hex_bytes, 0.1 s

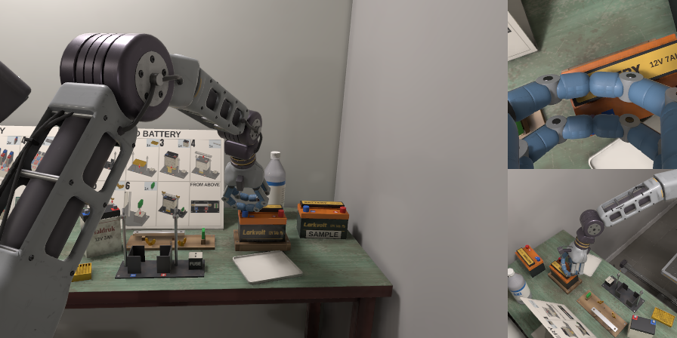R -2 349 966, 9 89 45, 98 0 -21, 0, tips 18 -8 130, 18 5 130, -18 7 127, -18 -6 127. Camera 454, 1 25 97, 100 -4 0

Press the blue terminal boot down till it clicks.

83A80078E800800800FCE8007B181680085A80D80085981980079B818
